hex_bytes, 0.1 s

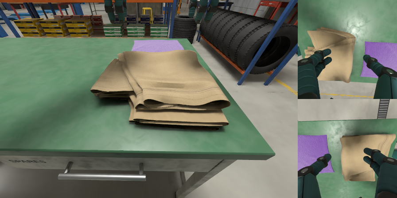R 129 40 381, 1 100 -3, 0 -3 -100, 80, tips 0 -49 145, 12 48 146, -12 49 146. L -77 41 387, 0 100 -3, 2 3 100, 80, tips 0 49 145, 12 -48 147, -12 -48 147. Base. Head 0 43. Camera 1036, 0 68 73, 100 0 0

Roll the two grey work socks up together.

8348437A68058017F15C88008008008008008008008008008537B17A87F17FF7F85CE800800800800800800800800800800800800800800
